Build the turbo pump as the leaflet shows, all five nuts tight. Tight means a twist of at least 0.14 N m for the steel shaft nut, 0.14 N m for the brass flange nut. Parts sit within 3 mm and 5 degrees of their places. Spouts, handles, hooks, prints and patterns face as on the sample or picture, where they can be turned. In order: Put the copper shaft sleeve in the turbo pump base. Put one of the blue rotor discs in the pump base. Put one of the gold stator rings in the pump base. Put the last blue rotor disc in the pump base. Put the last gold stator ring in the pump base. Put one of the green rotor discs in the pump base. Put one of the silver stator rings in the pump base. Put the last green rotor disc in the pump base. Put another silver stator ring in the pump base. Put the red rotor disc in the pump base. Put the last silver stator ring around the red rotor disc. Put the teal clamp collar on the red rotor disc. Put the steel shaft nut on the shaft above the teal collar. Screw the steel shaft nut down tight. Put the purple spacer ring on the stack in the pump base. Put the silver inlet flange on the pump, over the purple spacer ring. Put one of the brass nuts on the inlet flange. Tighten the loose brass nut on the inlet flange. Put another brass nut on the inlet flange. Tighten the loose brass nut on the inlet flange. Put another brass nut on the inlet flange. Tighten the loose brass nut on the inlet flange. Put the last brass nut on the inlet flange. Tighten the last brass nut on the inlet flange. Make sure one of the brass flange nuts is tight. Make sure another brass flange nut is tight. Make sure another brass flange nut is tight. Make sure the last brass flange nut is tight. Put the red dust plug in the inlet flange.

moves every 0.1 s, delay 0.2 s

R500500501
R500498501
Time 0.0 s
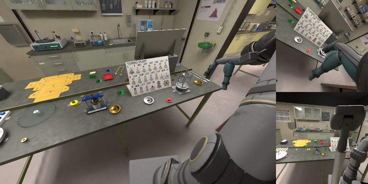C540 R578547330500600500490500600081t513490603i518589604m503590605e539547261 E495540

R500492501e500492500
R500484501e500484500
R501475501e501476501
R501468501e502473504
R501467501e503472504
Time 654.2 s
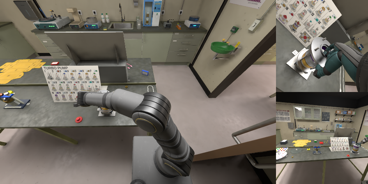C550 R440628340500600500496500600026t513513592i513564592m505538552e512555283 E500550

Rt500498500m500499507
Ri500501500m500500505
Rm500501504
hold
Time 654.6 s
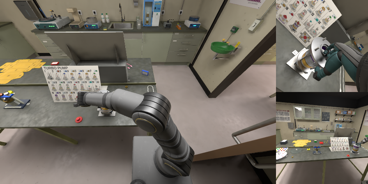C550 R440628340500600501496499600033t513508593i513571592m505536559e512555283 E500550

Rm500500502
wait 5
R501492501
R501480501
R502463501501499501500
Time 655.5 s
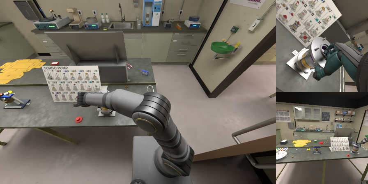C550 R440628340500600501496499600033t513508592i513570592m505536562e512555283 E500550

R503448502
R510451512501493500500
R521470529501484500500
R532493544501475500500
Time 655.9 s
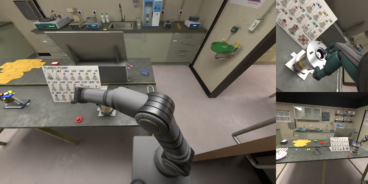C550 R440618340500600501495499600033t513508592i513570592m505536562e514553281 E500550

R538509553501470500500
R539515555500468500500
R539517556500468501500
R539518556501468501500
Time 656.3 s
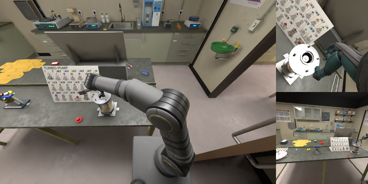C550 R448612351499600502473498596033t513508592i513570592m505536562e522550282 E500550

R539521555502468501500
R538525553502468501500
R537531551501468501500
R536534550501468502500
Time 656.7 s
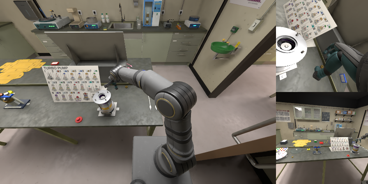C550 R460618369499600502440498580033t513508592i513570592m505536562e529552292 E500550

R535535549501468502500
R532532544501471502500
R527527537501475501500
R519520525501483501500
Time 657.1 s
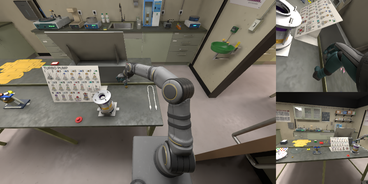C550 R472629385497600501416497554033t513508592i513570592m505536562e539563310 E500550

R511511513
R505504505
R502500501500499500500
hold
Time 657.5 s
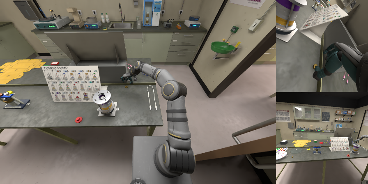C550 R479637395495600501406495533033t513508592i513570592m505536562e543578321 E500550

hold
hold
hold
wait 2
R500500499
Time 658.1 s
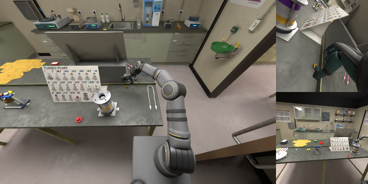C550 R479637396495600501405495532033t513508592i513570592m505536562e543578321 E500550

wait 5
Re492494497
Re486491495
Re482490493
Re482492493
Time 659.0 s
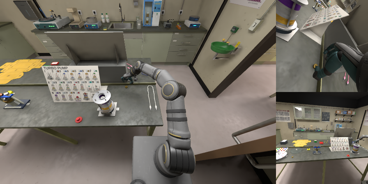C550 R479637396495600501405495532033t513508592i513570592m505536562e542578321 E500550

hold
hold
hold
hold
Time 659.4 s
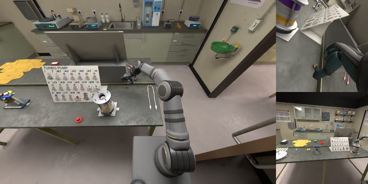C550 R479637395495600501405495532033t513508592i513570592m505536562e537575319 E500550

hold
B506501501
B519503504
B533505506
B537505507
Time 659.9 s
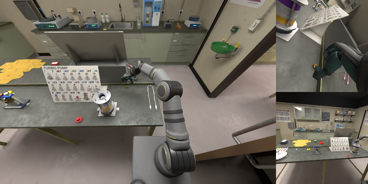C550 R479636396495600501405495532033t513508592i513570592m505536562e536575319 E500550

B528504505
hold
hold
hold
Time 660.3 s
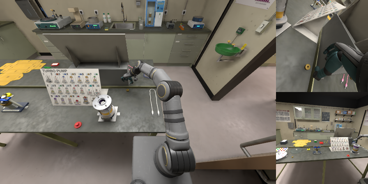C550 R479637395495600501405495532033t513508592i513570592m505536562e537575317 E500550

hold
hold
hold
hold
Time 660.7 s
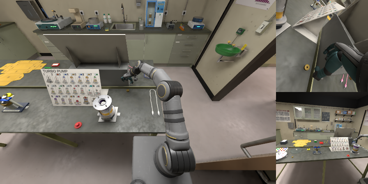C550 R479637396495600501405495532033t513508592i513570592m505536562e536575319 E500550

Ri500500501
Rt500498504i501504506m500500507
Rt502492509i503511511m499507524
Rt501486511i503513511m499531539
Rt500484507i506513505m500551534
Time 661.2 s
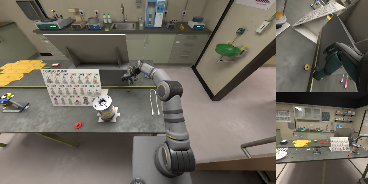C550 R479637396495600501405495532035t513507595i513573596m505536567e536575319 E500550

Rt500489502i505507501m501540519
Rt499495500m501524503
Rm501511499
hold
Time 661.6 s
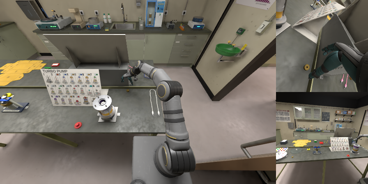C550 R479637396495600501405495532081t514491604i519589604m505581606e536575319 E500550

R501500500t500502501i500496501m500499500
R500507502t500507501i500490501m500490500
R499517504t500512501i500486501m500488500
R498531507t500512501i500488500m500488500
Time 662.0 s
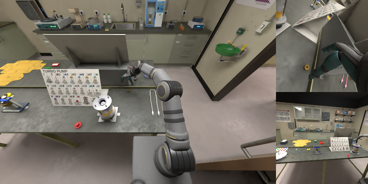C550 R479637396495600501405495532081t513490604i520587605m505587605e536575319 E500550

R498540509t500509500i500489500m500488500
R498541508t500505499i500490500m500489500
R498534507501500500500t500503498i500496500m500495500
R498522504t500508499i500497500m500496500
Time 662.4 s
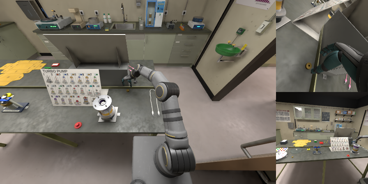C550 R478647398495600501405495532054t513504606i520571606m505571605e536580322 E500550

R499511502t500505500i500496499m500496499
Rt499500500i500499500m500499500
R501500500t500503500i501500500
Rt500513499i500495500m500495499
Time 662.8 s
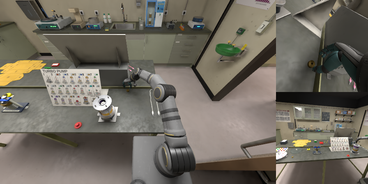C550 R477654399495600502405495532042t513510605i520565605m505565605e535586324 E500550

Rt500501500i501500500m501500500
Rt499500500i500501500m500501500
Rt500497500
Rt500499500
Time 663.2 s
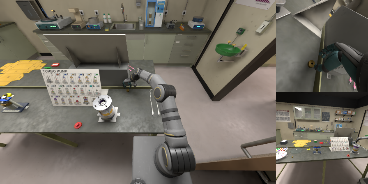C550 R477654399495600502405495532036t513515604i520564605m506564605e535586324 E500550

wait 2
R500502500500497500500t500501500i500499500m500499500
R500505500500493500500
R500510500500489500500
R501515500500486500500
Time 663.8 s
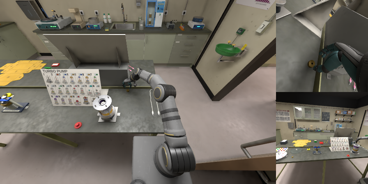C550 R477655399495600502405495531039t513513604i520565605m505565605e535586324 E500550

R501520500500489500500
R501524500500493500500
R501522500500497500500
R501518500
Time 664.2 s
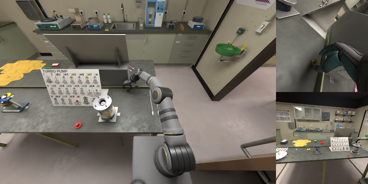C550 R477660399495600501402495518038t513514604i520565605m505565605e533593326 E500550

hold
hold
hold
hold
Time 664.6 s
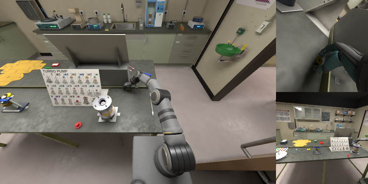C550 R477666399495600501401495516038t513514604i520565605m505565605e533598327 E500550

Rt500505500i500495500m500495500
hold
Ri500495500
Rt500504500i500495500m500495500
Rt500504500i500495500
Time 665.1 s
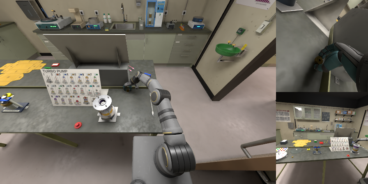C550 R477666399495600501401495516030t513518604i520561605m505561605e533598328 E500550

Rt500504500m500496500
Rt500502500m500499500
Rt500506498i499497499m500498499
Rt501511497i499495498m500496498
Rt501511497m500495498
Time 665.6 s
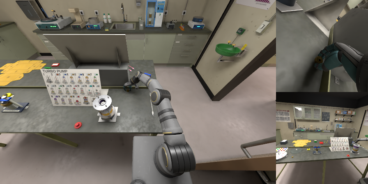C550 R477666399495600501401495516023t513521605i520556606m505556605e533598328 E500550

Rt501511498i499494499m500495499
hold
Rt501511497m500494498
Rt501512497i499493498
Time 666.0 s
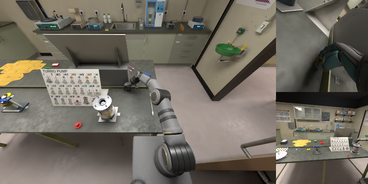C550 R477666399495600501401495516020t513523604i520555605m505556605e533598328 E500550

Rt501511497
Rt501510497i500494498m500495498
R500497499
R500485499t501511497
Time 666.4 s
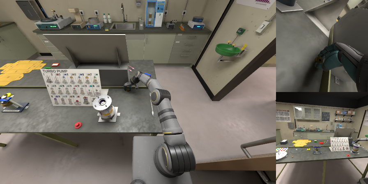C550 R477666399495600501401495516020t513523604i520555605m505556605e533598327 E500550

R499470497500499500500t501513496i499494498m499494498
R492455488500496500500t501514496
R483447478500491500500t501515496i499493498m500493498
R474444467500488500500
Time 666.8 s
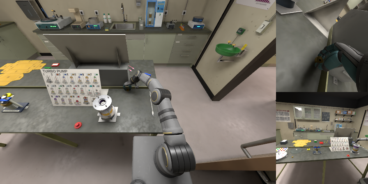C550 R477662399495600501401495516020t513522604i520554605m505555605e533596327 E500550

R470446461500485500500i499492498m500492497
R467447457500484500500t501515496
R467448457500484500500
R467448457499484500500t501514496i498493498m500493497
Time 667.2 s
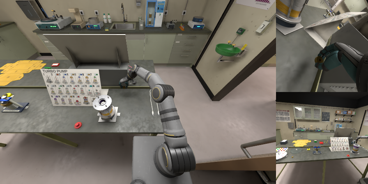C550 R470645390495600501400495505019t513523604i521554605m506555605e532584323 E500550

R467449457499484500500t501513497i498494499m500494498
R467449457499484500500t501512497
R465451456500484501500
R464457454500484501500t501510497i499495498m499495498
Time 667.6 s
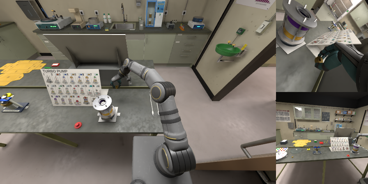C550 R459628376496600500401496486020t513522604i520554605m506555605e529575318 E500550

R462466451499484500500t501508498i500496499m499496499
R461473450499484500500t501507499i500497499m500497499
R462481451499485500500t501509498i500496499m500496499
R471495462500489501500t501511497i499495498m500495498
